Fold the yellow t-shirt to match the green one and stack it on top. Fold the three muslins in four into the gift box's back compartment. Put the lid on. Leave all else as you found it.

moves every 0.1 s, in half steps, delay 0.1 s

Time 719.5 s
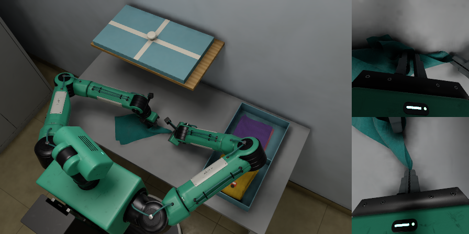C559 R468859436470584546555476580002e544762362 L442859448521598500584482449024e341795472

L500496500500500500497
L500490500
L499484498501500502503
L497480499502500503500
L493480504501500506500
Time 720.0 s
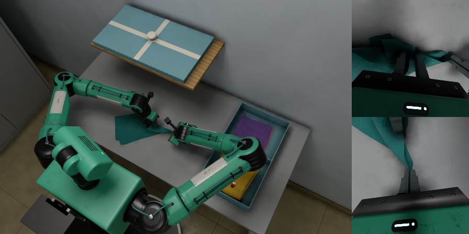C559 R468859436470584546555476580002e544762362 L442857448520598500584483449026e341794472

L484482512502500508500
L477486520503500510500
L473492525504500511497
L473496525504500511500
L476498523502500511500
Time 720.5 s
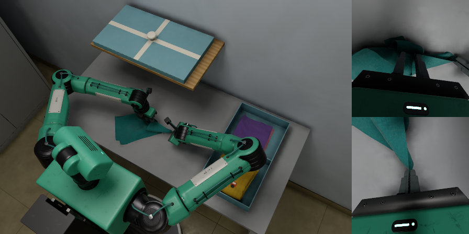C559 R468859436470584546555476580002e544762362 L437854453512599503585492448023e341790473

L477500525501500509500
L480502525502500508500
L482504524502500508500
L485506518501500506500
L489504513500500504500e498494501
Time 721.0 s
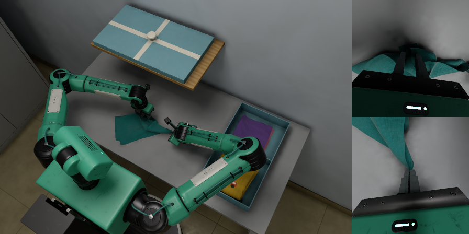C559 R468859436470584546555476580002e544762362 L432855460504600504586499448023e338789473

L494502506
hold
L499498498
L499498498
L499500498500500500503
L498504501497498502500
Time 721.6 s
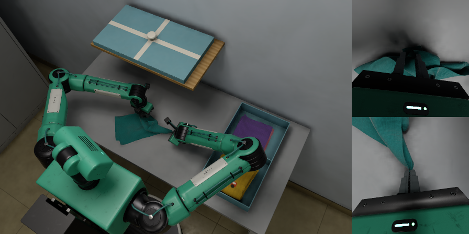C559 R468859436470584546555476580002e544762362 L431856462502600504586500448023e338788473

L498510504493498504500
L496516505495500503500
L497516502
L498514501
L500510500500500500500
